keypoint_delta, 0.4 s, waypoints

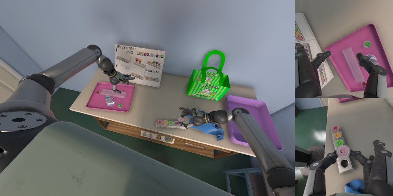R 226 716 314, -73 65 20, 29 2 96, 19, tips 0 -20 145, 23 81 144, 0 17 146, -23 78 145. L -175 646 539, 27 96 8, -62 23 -75, 68, tips 0 43 145, 23 -100 131, 0 -42 147, -23 -103 129. Base. Head 22 55. Camera 790, 0 82 57, 100 0 0

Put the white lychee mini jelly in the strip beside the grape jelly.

R500500500505502513496502485t500507497i500501500m500491497r500500500 L458517545475490458403529507t500500500i500498498m500500500r500500501 B500500500 E499500
